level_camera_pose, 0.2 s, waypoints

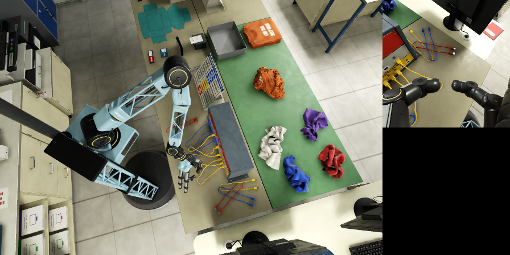R -35 1398 222, 45 76 -46, -63 -9 -77, 20, tips 0 -23 158, 30 125 157, 0 20 161, -30 125 157. Camera 1659, -5 93 37, 100 5 0
R491849306545576454437491423020t500500500i500500500m500500500r500500500

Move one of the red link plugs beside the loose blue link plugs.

R491855306545576454437491423021m500501500r500501500
